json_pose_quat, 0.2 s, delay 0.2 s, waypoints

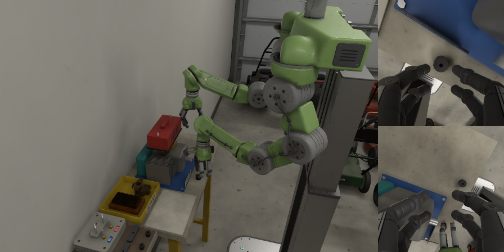R 471 -164 1041, 0 0 -100, -92 -38 -1, 34, tips 19 -25 146, 18 25 147, -18 25 147, -18 -25 147. L 372 12 898, -1 0 -100, 49 -87 0, 33, tips 18 25 146, 18 -24 146, -18 -25 147, -18 25 146. Base. Camera 156 1039 1771, 23 -83 -51, -96 -27 0
{"right": {"position": [0.471, -0.164, 1.041], "rotation": [0.002, -0.832, 0.555, -0.001], "gripper": 0.034, "thumb": [0.019, -0.025, 0.146], "index": [0.018, 0.025, 0.147], "middle": [-0.018, 0.025, 0.147], "ring": [-0.018, -0.025, 0.147]}, "left": {"position": [0.372, 0.012, 0.898], "rotation": [0.001, 0.968, 0.252, -0.004], "gripper": 0.033, "thumb": [0.018, 0.025, 0.146], "index": [0.018, -0.024, 0.146], "middle": [-0.018, -0.025, 0.147], "ring": [-0.018, 0.025, 0.146]}, "base": [0.000, 0.000, 0.000]}

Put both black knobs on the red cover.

{"right": {"position": [0.412, -0.169, 0.958], "rotation": [-0.001, -0.858, 0.514, 0.001], "gripper": 0.033, "ring": [-0.018, -0.025, 0.146]}, "left": {"gripper": 0.034, "index": [0.018, -0.025, 0.146], "middle": [-0.018, -0.025, 0.146]}}
